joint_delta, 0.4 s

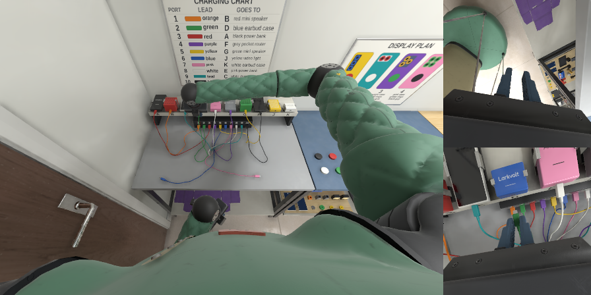R joints 78 27 -97 103 52 -81 92, 786 6 959, 40 -7 -92, -17 -99 0, 12. L joints -22 10 -41 138 1 -104 80, 278 -30 812, 4 -23 -97, 63 -75 20, 21. Torso joints 801. Base. Head -9 54. Camera 131 -13 1550, 57 -9 -82, -16 -99 0

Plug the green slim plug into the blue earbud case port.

R497499504474502512479488 L499500500500500501500500 B500500500
